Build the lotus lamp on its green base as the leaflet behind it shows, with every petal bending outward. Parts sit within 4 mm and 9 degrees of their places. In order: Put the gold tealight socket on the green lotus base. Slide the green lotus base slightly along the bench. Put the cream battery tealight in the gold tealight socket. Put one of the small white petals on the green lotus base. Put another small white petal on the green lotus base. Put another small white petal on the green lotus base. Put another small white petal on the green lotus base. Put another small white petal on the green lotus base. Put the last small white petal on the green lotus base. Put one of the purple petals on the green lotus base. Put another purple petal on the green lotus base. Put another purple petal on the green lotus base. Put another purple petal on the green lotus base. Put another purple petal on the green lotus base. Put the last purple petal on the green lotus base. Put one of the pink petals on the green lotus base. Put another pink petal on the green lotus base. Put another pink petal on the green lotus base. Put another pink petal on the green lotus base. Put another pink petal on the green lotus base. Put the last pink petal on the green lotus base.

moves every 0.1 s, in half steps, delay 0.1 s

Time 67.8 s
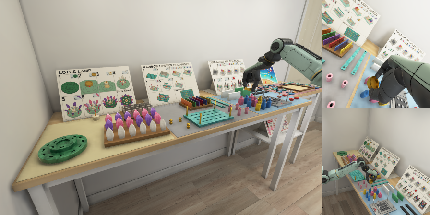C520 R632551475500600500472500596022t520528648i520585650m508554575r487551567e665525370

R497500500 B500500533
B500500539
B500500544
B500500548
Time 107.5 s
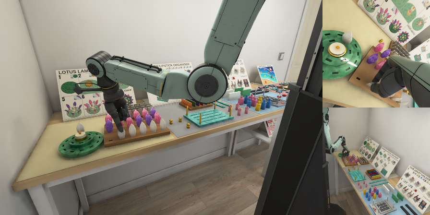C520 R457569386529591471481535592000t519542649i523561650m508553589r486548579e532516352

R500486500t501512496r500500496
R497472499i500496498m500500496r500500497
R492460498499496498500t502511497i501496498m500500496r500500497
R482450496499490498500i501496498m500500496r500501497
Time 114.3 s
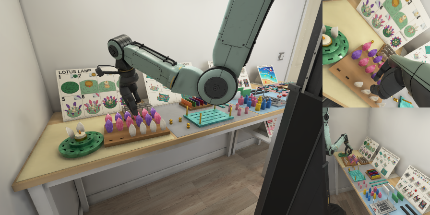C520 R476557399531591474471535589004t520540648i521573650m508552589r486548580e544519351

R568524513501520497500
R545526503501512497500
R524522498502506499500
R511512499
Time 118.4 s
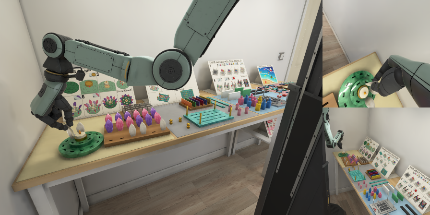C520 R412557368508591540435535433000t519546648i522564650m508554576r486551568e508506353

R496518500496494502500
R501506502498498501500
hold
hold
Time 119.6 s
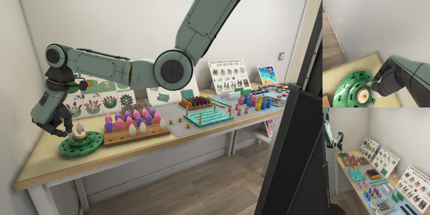C520 R412562368504591540434533433000t519546648i522564650m508554576r486551568e509507353

R500510500
R500510500
R500510500
hold
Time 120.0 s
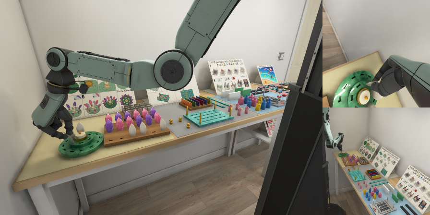C520 R411565368504591540434533433000t519546648i522564650m508554576r486551568e510507353

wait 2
Rt501505499i501495499
Rt500501500i500499500
Rt500499500i500501500
hold
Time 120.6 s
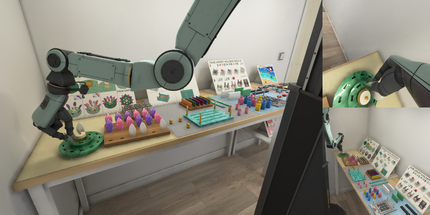C520 R412565368504591540434533433000t519545649i522565651m508554576r486551568e510507353

Rt500499499i500501499
Ri500501500
Rt500495500i499506500m500500501r500500501
Rt500494501i499507500m500500502r500498506
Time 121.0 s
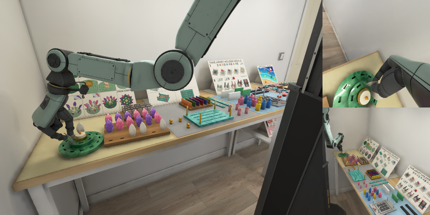C520 R412565368504591540434533433000t519543648i522568651m508554576r486551568e510507353

Rt500495501m500499508r500499506
Rt501499500m500499505r500499506
R501492497m499499509r500499506
R500480491r500499505
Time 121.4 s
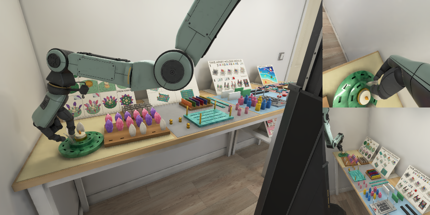C520 R412564367504591540434533433005t520540649i521573650m508553583r486549575e510507353

R500470488500504500500m500500506r500499504
R506462490500512500500
R520460498499528498500m500500502
R539462513499548498500
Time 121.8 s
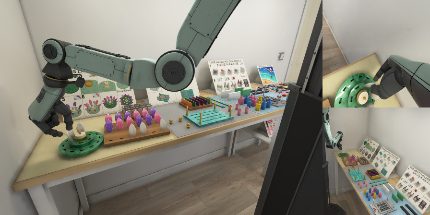C520 R414556366509592539427533440004t520540648i521573650m508553589r486549579e511508351

R553468526499566498500
R560474536501578497500
R564482543501582497500
R564490547501582497500
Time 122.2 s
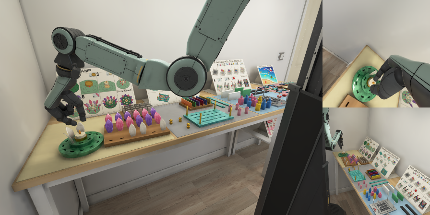C520 R428550372529592527406533488004t520540648i521573650m508552589r486549579e520512351

R567498548501584497500
R566502546501584497500
R567508548501582497500
R570514549501582497500
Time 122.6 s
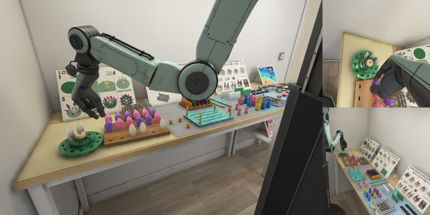C520 R443551382540592503418534547004t520540648i521573650m508552589r486549579e527514351

R571520548498582496500
R572526545498582496500
R568530541501574497500
R558532532501562497500
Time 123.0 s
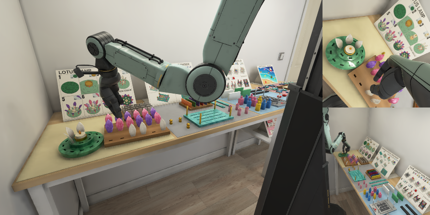C520 R459556390534591478460535585004t520540648i521573650m508552589r486549579e533516352

R545532519501544497500
R529532507502526499500
R514522501502512499500
R504510500
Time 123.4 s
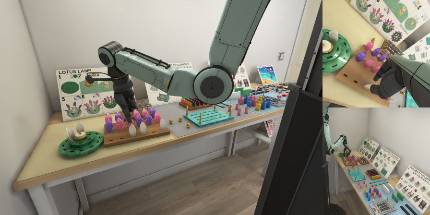C520 R465562392529591471482535592004t520540648i521573650m508552589r486549579e537517352

hold
hold
hold
R504512495
R509524491
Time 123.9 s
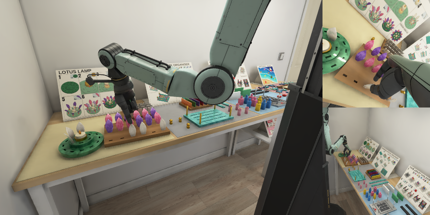C520 R466563392529591471482535592004t520540648i521573650m508552589r486549579e538517352

R510528490
R508524493t499501500i500498500
R504514495t500504500i501495500
Ri501495500
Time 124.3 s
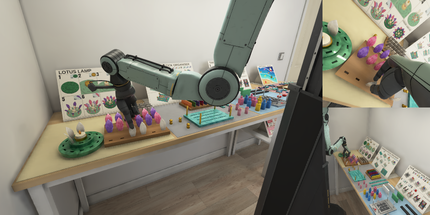C520 R468568390529591471482535592003t520540648i521573650m508552589r486549579e540518350

Rt500504500i501494500
Rt500504500i501495500
Ri500495500
Rt500504500i500495500
